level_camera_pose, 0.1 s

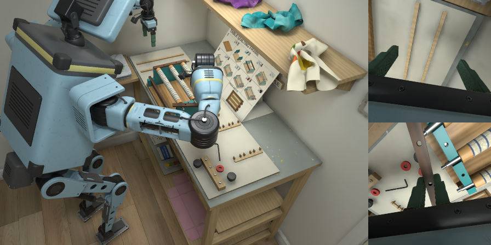R 94 835 939, -1 100 0, -3 0 100, 17. L -166 821 1443, 0 100 0, -45 0 89, 110. Base. Camera 992, 2 71 70, 100 -3 0
R523709485499600500497500600017 L458705611500600500455500589110 B500500500

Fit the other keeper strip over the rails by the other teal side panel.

R527709493499600500470500595000
